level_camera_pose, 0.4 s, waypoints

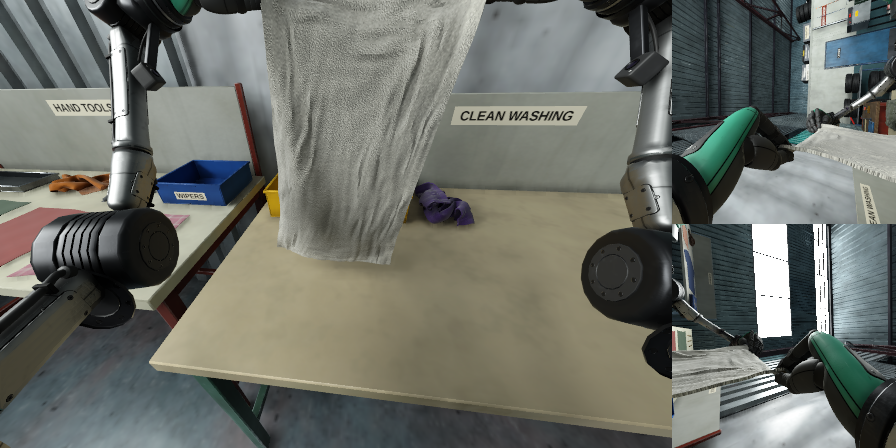R 175 -80 392, -83 17 53, -51 -62 -60, 0, tips 14 39 125, 19 51 126, 4 50 126, -13 47 122, -28 49 109. L -74 -83 414, 92 16 36, -38 61 69, 0, tips 13 -35 126, 17 -51 125, 5 -49 125, -13 -47 121, -28 -49 109. Base. Head 6 24. Camera 1253, -1 58 82, 100 2 0
R544480348417517553449438440000t500500500i500500500m500500500r500500500l500500500 L482479354592516536462561569000t500500500i500500500m500500500r500500500l500500500 B500500500 E500500

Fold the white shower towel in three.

R544480348416515553451437440000t504524490i500486494m501493496r500501500 L482478353592518536461561569000t504473490i502514495m500504498
